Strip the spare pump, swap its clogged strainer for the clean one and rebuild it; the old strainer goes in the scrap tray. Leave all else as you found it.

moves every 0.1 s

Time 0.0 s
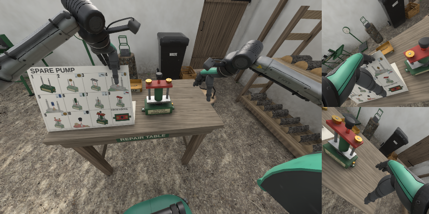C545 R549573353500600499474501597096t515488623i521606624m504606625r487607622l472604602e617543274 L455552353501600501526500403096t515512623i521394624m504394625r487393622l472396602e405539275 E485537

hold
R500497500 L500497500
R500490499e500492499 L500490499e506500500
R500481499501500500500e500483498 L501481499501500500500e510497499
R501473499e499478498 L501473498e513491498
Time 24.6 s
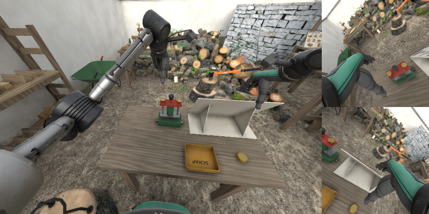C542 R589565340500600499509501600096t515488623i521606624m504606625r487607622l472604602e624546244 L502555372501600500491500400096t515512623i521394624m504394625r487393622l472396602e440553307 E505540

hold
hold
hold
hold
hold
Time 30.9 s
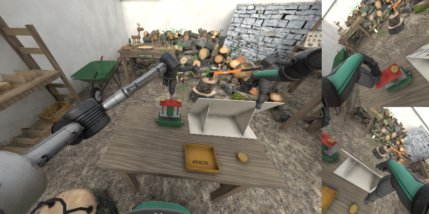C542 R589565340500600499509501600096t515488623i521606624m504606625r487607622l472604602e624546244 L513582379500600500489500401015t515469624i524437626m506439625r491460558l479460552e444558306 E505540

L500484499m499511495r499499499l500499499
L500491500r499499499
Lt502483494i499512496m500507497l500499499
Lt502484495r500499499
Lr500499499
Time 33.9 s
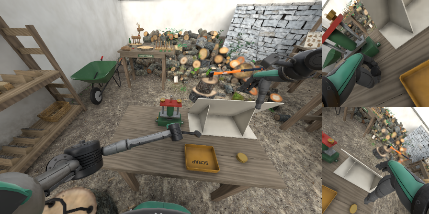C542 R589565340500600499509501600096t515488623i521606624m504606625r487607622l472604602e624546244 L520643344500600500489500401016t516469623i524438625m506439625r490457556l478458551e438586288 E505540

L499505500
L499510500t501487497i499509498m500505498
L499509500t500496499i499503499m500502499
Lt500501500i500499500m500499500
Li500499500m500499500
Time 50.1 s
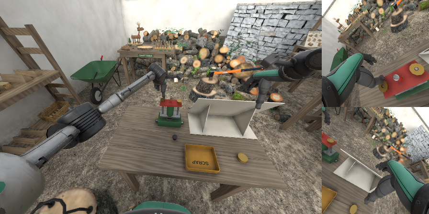C542 R589565339500600499509501600096t515488623i521606624m504606625r487607622l472604602e623546243 L501597391501600501491501400052t525473624i524406626m506406625r490460566l479461559e441561304 E505540

L519505505t479539497
L504505516t480538494
L488502521t484527492
L474501514t488516493
L467500503t485506496
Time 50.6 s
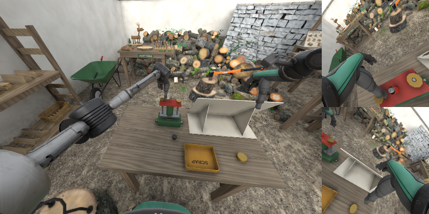C542 R589565340500600499509501600096t515488623i521606624m504606625r487607622l472604602e623546244 L506598396500600500490500400094t518515621i524406626m506406625r490460566l479461559e448557306 E505540

L470499488t480499498
L478500479t472495498
L493501479t470487500
L515501485t496485503
L526500500t510488505
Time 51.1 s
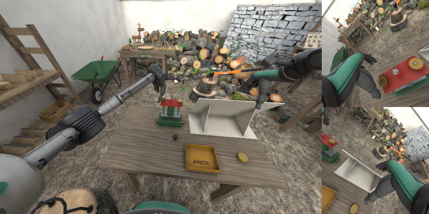C542 R589565340500600499509501600096t515488623i521606624m504606625r487607622l472604602e624546245 L501598390500600501490501400090t499511619i524406626m506406625r490460566l479461559e441563304 E505540

L524500513t513492504
L510499522t511494503
L493498525t508487503
L476500517t503489501
L470501504t498491501
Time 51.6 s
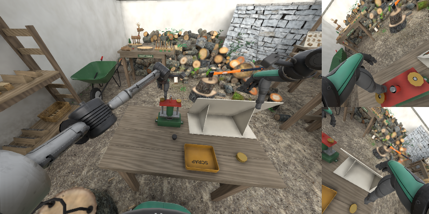C542 R589565340500600499509501600096t515488623i521606624m504606625r487607622l472604602e623546244 L504598397500600500489500401079t523500624i524406626m506406625r490460566l479461559e448558306 E505540

L474501488t493495500e467510496
L487501476t491502500
L505501474t493508499
L521501481t497512499
L528499498t502513499
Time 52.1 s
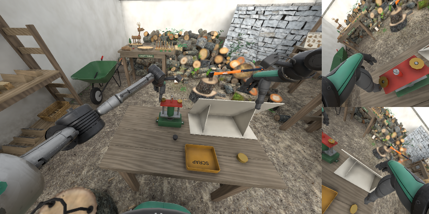C542 R589565340500600499509501600096t515488623i521606624m504606625r487607622l472604602e624546244 L501599390500600500489500401075t507496624i524406626m506406625r490460566l479461559e440562304 E505540

L526499513t507508500
L511498523t511501501
L494499526t507494501
L478500517t502494501
L471500505t497494501
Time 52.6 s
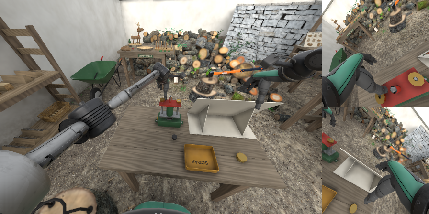C542 R589565340500600499509501600096t515488623i521606624m504606625r487607622l472604602e623546244 L504598397500600500489500401083t524504624i524406626m506406625r490460566l479461559e448557306 E505540

L475500498t491495501
Lt489501501
L494502498t486507499
Lt491508499
hold
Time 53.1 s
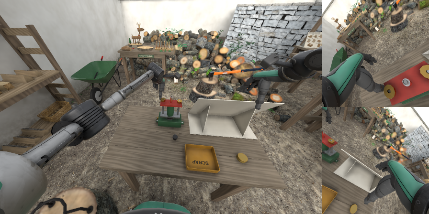C542 R589565340500600499509501600096t515488623i521606624m504606625r487607622l472604602e624546244 L499598397500600500490500401077t515498625i524406626m506406625r490460566l479461559e444559305 E505540

L499500494t500502500
L497500483t503500500
L502500477t504499500
L515499479
L524499492t504500500
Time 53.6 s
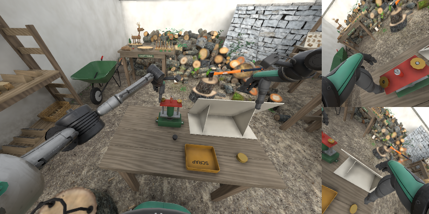C542 R589565340500600499509501600096t515488623i521606624m504606625r487607622l472604602e624546244 L500598390500600500489500401080t511501624i524406626m506406625r490460566l479461559e440563304 E505540

L528499507t506500500
L518500520
L503499526t505493501
L485501521t501495501
L473500508t498496501
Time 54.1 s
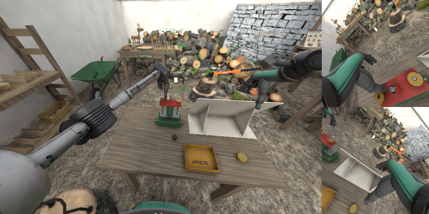C542 R589565340500600499509501600096t515488623i521606624m504606625r487607622l472604602e623546244 L505598397500600500489500401078t520499624i524406626m506406625r490460566l479461559e449558305 E505540

L473499493t496499500e470508498
L483500480t495503500
L500500475t497506499
L516500479t499506499
L526499492t501504499
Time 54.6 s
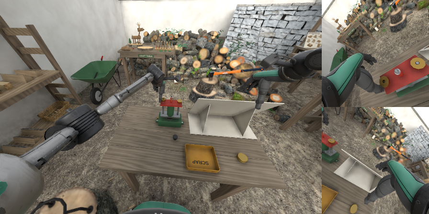C542 R589565340500600499509501600096t515488623i521606624m504606625r487607622l472604602e624546244 L500598390500600500489500401080t512501624i524406626m506406625r490460566l479461559e440562304 E505540

L527500508
L516499520t503498501
L499499526
L483499520t500497501
L473500508t497498500
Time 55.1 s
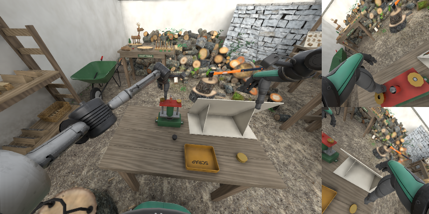C542 R589565340500600499509501600096t515488623i521606624m504606625r487607622l472604602e623546244 L505598397500600500489500401078t520499625i524406626m506406625r490460566l479461559e449557306 E505540

L473500493t495501499
L483500479t495504499
L492500473t497506499
L496501476
L498501483499504500500t501494500i500505500m500506500e482505496
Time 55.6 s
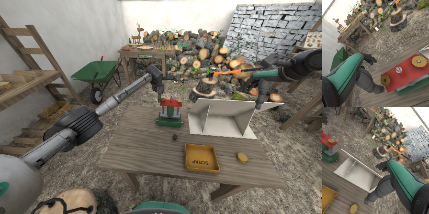C542 R589565340500600499509501600096t515488623i521606624m504606625r487607622l472604602e624546244 L497598389500600501489501401080t513501624i524406626m506406625r490460566l479461559e437564303 E505540

L502500488499512500500t502488500i500510500m500511500
L505499489499518500500t502487500i500511500m500512500
L507498489500520500500t501488500i500511500m500512500
L507498489500520500500t501500500i500502500m500501500
L507498489500520499500t500496500i500502500m500502500
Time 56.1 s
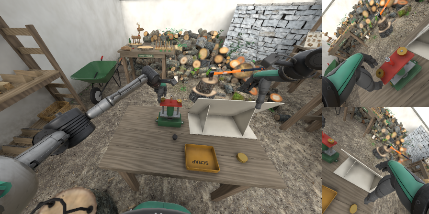C542 R589565340500600499509501600096t515488623i521606624m504606625r487607622l472604602e624546244 L500598383499600500463500407052t515487624i524419626m506420625r490460566l479461559e431564302 E505540

L506498491499516499500t500499500i500502500m500502500
Lt500496500i500505500m500505500
L501499499500502500500t500496500i500505500m500505500
Lt500497500i500502500m500501500
Lt500492499i500503499m500503499r500500498l500500499
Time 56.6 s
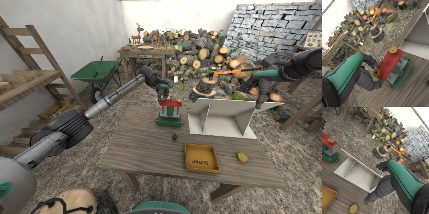C542 R589565340500600499509501600096t515488623i521606624m504606625r487607622l472604602e624546244 L501597381500600500450500414044t515483624i524423626m506424625r490460566l479461559e429565301 E505540

Lt500497500i500505500m500504500r500500501l500500501
Lt500493500i500510500m500510500r500500501
Lt500490500i500511500m500511500
Lt500490500i500508500m500510500
Lt500495500i500506500m500505500
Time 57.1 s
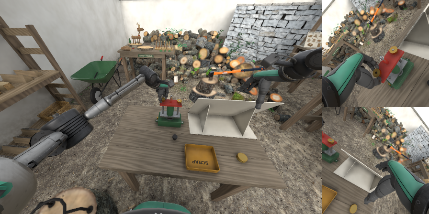C542 R589565340500600499509501600096t515488623i521606624m504606625r487607622l472604602e624546244 L501597381500600500450500413024t515473624i524434626m506434625r490460566l478461560e429565301 E505540

Lt500501500i499502500m500501500l501500499
Lt501495498i499504498m500503498r500500498l501500498
Lt501488497i499506498m500505498r500500497l501500497
Lt501487496m500506497
L500499499500488500500t501487497i499508498m500507498r500500497l501500497
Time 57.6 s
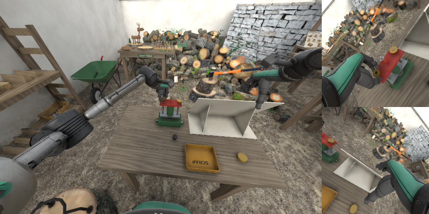C542 R589565340500600499509501600096t515488623i521606624m504606625r487607622l472604602e624546244 L501597381500600500450500413022t515472624i524435625m506435625r490460564l479461557e429565301 E505540

L500500499500467501500r500500497
L500496500500461500500i499509498l500500498
L500491500501475500500r500500497l500500498
L500487500500491500500
L499486499500498501500r500500497l500499498
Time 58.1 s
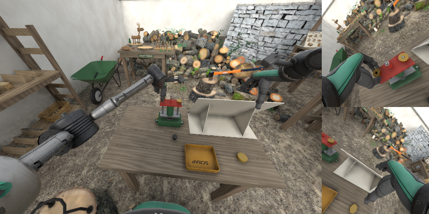C542 R589565340500600499509501600096t515488623i521606624m504606625r487607622l472604602e623546244 L501595381500600500489500401021t515472624i524435626m506436625r491460560l479461554e434565302 E505540

L500488499
hold
Li498507498r499499498l500499498
L500499500
hold
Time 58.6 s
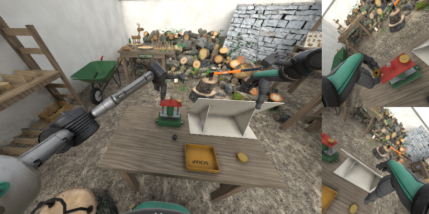C542 R589565340500600499509501600096t515488623i521606624m504606625r487607622l472604602e624546244 L501592381500600500489500401021t515472624i524435626m506436625r490459557l479459552e435564303 E505540

Lr500499499l500499499
hold
R490501507t500505501i500495501m500494500r500495500l500496502 L491496500
R472505519t500511501i500489501m500489500r500489500l500492504 L475490499t502487497r500498499
R456508529t500505501i500497501m500497500r500494500l500496502 L465498498e470501493
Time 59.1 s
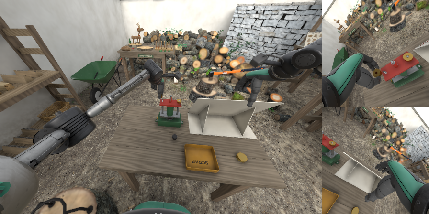C542 R582566344500600499509501600088t515495624i521598626m504599625r488599622l472599605e621549250 L495589381500600500489500401021t515472624i524435626m506436625r490457556l478458551e431564303 E505540

R450508534t500509502i500496501m500497500r500493500l500495502 L466520499
R450507534500501500500t500503500i500497500m500497500r500498500l500502499 L474541499
R452508533t500505501i500498500m500498500r500497500l500498501 L482548499
R453508532501501500500t500507500i500498500m500498500 L486549498
R453508533t500499499i500499499m500498500 L487549498
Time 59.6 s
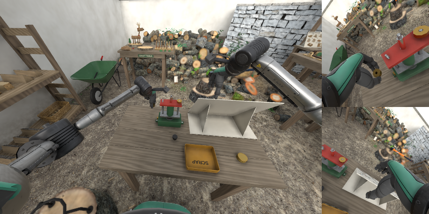C542 R558570361500600499510501600079t515503625i521596626m504597625r488595622l472597606e606555273 L484610380499600500489500401021t515472624i524435626m506436625r490457556l478458551e422570296 E505540

R452508533t500500499i500499500m500499500 L486549498
R451508533t500505500i500497500m500496500e458501533 L487549499e495513489
R451508533501501500500t500499500i500499500m500499500e456499530 L488550499e498512491
R452508533t500497500i500499500m500499500l501498501e454496528 L491550499e502512492
R458515530e458497521 L495544499
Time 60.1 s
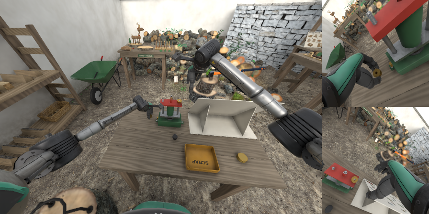C542 R534574378500600499511501599078t515501625i521593626m504594625r488595622l472596607e585554289 L479635379499600500489500401021t515472624i524435626m506436625r490457556l478458551e421577291 E505540

R466528523l501499500 L498531499
R479532514l500501500 L500518500
R492525506 L500510499
R500513502 L501505499
R502506500
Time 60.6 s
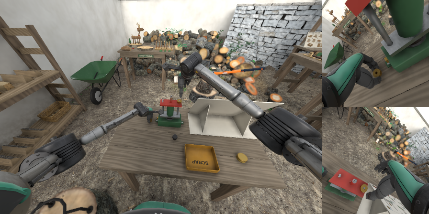C542 R527585383500600500511500599080t515499625i521594626m504594625r488595622l472596607e575556293 L478643379500600500489500401021t515472624i524435626m506436625r490457556l478458551e423580290 E505540

hold
hold
hold
L500500500
hold
R500504500 L500503500
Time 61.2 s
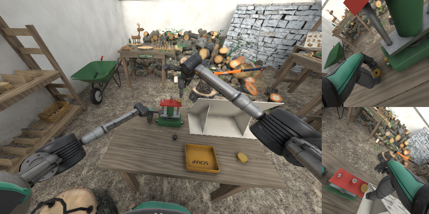C542 R527586383500600500511500599080t515499625i521594626m504594625r488595622l472596607e575557292 L478643380500600500489500401021t515472624i524435626m506436625r490457556l478458551e423580290 E505540

R499511499 L500509500
R498518499 L500511500t500493498i500504499m500503499
R497520499 Lt500501500i500501500m500501500
R498522499 L499500501i500499500m500499500
R499525499 Lt500501500i500498500m500498500
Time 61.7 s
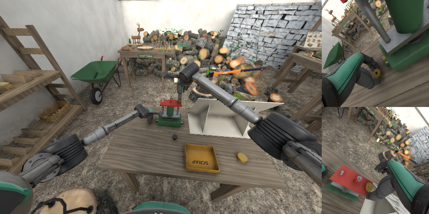C542 R526594383500600500511500599080t515499625i521594626m504594625r488595622l472596607e575560291 L478646380500600500489500401024t515475624i524435626m506436625r490457556l478458551e424581290 E505540

R501522503e499503500 L499499500t500501500i500497500m500497500
R501512510e495495504 Lt500502500i500497500m500497500
R501502512 Lt500508500i500491500m500491500r500502504l500501503
R501499508 L500499500t500507500
Rt500505501 L500499500t500505500m500493500r500502507l501502506
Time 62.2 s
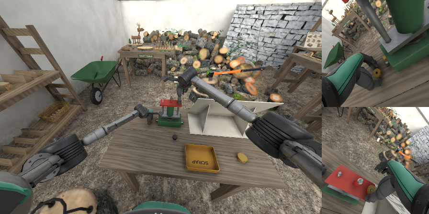C542 R526600386500600500511500599086t515493624i521594626m504594625r488595622l472596607e574559292 L478646380500600500489500401040t515481624i524425626m507426625r490459559l478459553e424581290 E505540

Rt500507501 Lr500500504l500501504
R500499501t500509501 Lr500500503l500500503
Rt500510501 Lr500500502l500500502
Rt500511501 Lr500500502
R501499501t499512501 L500498500r500500502
R504499503t499512501 L500489500r500500502l501500501
